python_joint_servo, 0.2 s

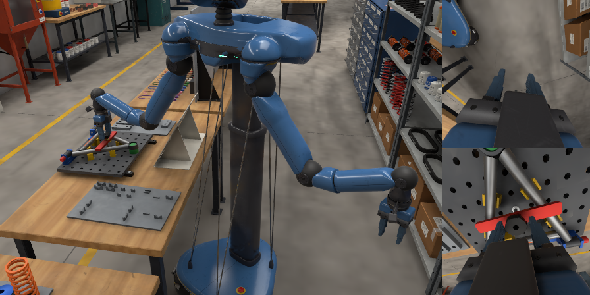R joints 73 26 85 0 -111 169, 224 -699 133, 0 0 -100, 89 46 0, 55. L joints 95 32 83 0 -114 85, 37 746 172, 0 1 -100, 0 100 1, 47. Torso joints 718. Base. Camera 1098 996 1028, -63 -61 -48, -68 73 -2
right.servo_j([1.281, 0.463, 1.485, -0.002, -1.946, 2.948])
right.gripper.move(0.055)
left.servo_j([1.650, 0.563, 1.443, -0.002, -1.992, 1.487])
left.gripper.move(0.047)
torso.move(0.718)
base.move(0.000, 0.000, 0.000)

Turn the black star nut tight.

right.servo_j([1.281, 0.462, 1.484, -0.002, -1.942, 2.837])
